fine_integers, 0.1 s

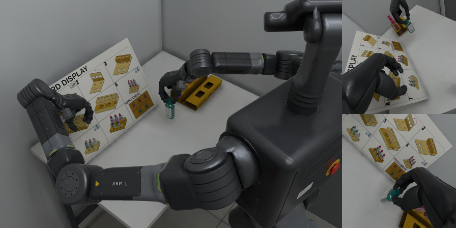R 507 -60 144, 0 0 -100, 92 39 0, 12, tips 15 32 124, 24 60 126, 6 57 125, -10 41 57, -21 40 52. L 556 269 190, -1 -2 -100, -23 97 -1, 32, tips 15 -23 125, 24 -70 125, 6 -71 125, -10 -40 66, -22 -39 60. Base. Camera -268 551 1074, 55 -44 -71, -62 -78 0
50672,-5964,14427,-17333,-26182,-34,1188,1467,3177,12428,2443,6002,12564,620,5728,12513,-973,4101,5735,-2142,4046,5177,55611,26867,19031,3701,-31072,228,3237,1492,-2315,12459,2399,-7048,12501,578,-7056,12515,-961,-4009,6602,-2168,-3870,5955,0,0,0

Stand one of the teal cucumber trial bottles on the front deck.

51519,-10449,15319,-19548,-24570,-19,0,1582,4348,12139,2216,5204,12355,654,5370,12330,-1061,4171,5677,-2142,4146,5077,55632,26845,19035,3700,-31074,229,3234,1476,-2323,12460,2396,-7053,12499,575,-7061,12512,-961,-4010,6616,-2142,-3886,5954,5,-23,-2
